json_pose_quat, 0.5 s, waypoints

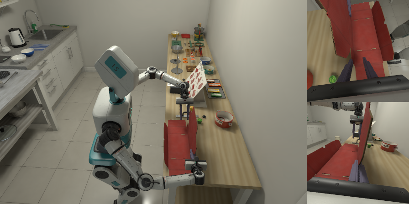R 559 -132 66, 3 95 -31, 100 -3 -2, 3. L 539 165 104, 2 -45 -89, -100 0 -3, 40. Base. Camera 302 -1015 1166, -1 80 -61, 100 0 0
{"right": {"position": [0.559, -0.132, 0.066], "rotation": [0.415, -0.585, -0.557, -0.418], "gripper": 0.003}, "left": {"position": [0.539, 0.165, 0.104], "rotation": [0.155, 0.686, -0.690, 0.174], "gripper": 0.040}, "base": [0.000, 0.000, 0.000]}

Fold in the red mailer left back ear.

{"right": {"position": [0.559, -0.132, 0.064], "rotation": [0.414, -0.585, -0.559, -0.417], "gripper": 0.000}, "left": {"position": [0.565, 0.155, 0.054], "rotation": [0.145, 0.676, -0.702, 0.174]}}
